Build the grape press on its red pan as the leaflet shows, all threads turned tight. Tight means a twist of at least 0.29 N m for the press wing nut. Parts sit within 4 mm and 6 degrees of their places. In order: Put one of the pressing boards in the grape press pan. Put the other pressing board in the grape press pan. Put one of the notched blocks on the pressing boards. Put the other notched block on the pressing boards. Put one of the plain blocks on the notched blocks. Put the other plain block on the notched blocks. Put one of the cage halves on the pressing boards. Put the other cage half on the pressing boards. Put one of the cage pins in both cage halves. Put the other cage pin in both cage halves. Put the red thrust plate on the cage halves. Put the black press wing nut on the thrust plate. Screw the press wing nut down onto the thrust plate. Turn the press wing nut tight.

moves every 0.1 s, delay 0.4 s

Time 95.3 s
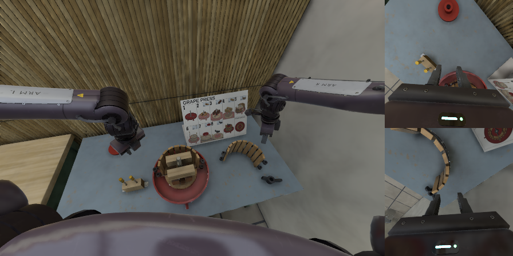C551 R590636342523597489544500590042e601535289 L435627322479597515559501581036e389530287

B499498505
B494494518
R500499498 B489488536
B485482551
B483479557
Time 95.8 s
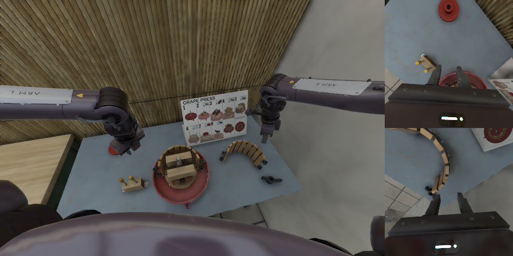C551 R590636342523597489544500590042e601535290 L435627322479597515559501581036e388530286

B484480555
B487484546
B491490530
B497496512
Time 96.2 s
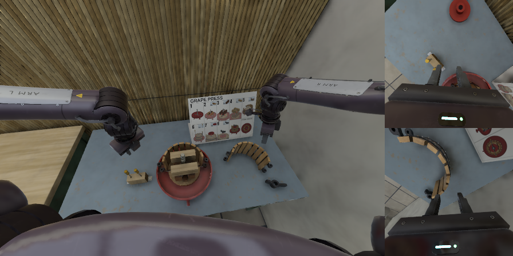C551 R591636342523597489544500590042e602535288 L435627321479597515559501581036e389530285

hold
hold
hold
L500499496
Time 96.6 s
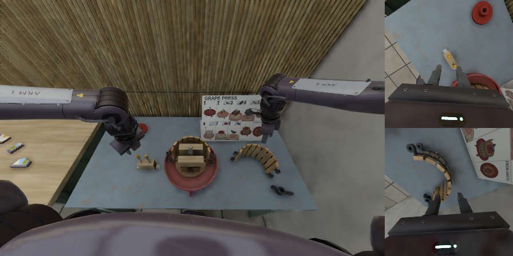C551 R590636343523597489544500590042e600536291 L435627323479597515559500581036e388530288

hold
hold
hold
hold
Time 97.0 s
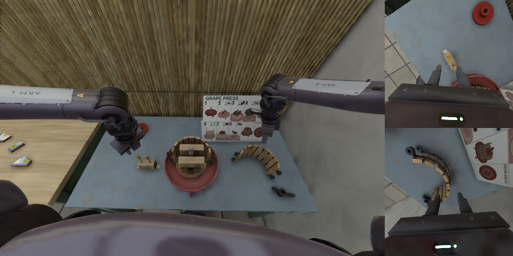C551 R590637342523597489544500590042e601535289 L435627322479597515559501581036e388530286

hold
R501507498
R502516498
R504526499
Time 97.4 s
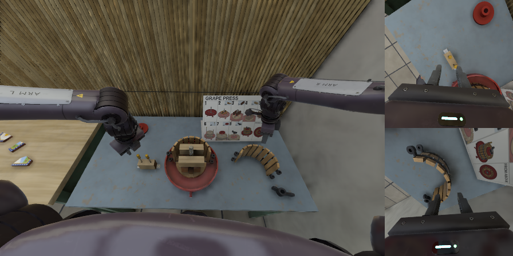C551 R590636342523597489544500590042e601535289 L435627322479597515559501581036e388530287

R505532499
R505533498
R505530497
R505525497
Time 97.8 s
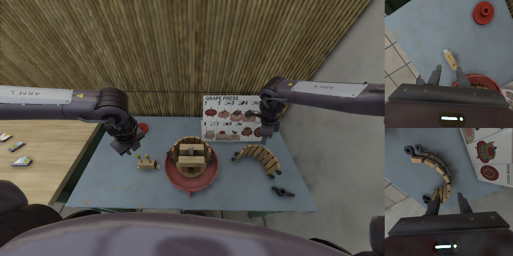C551 R591640342523597489544500590042e601537290 L435627322479597515559501581036e388530286

R505521497e500519502
R503517497e502519501
R503513497e499513502
R502506498e498506502
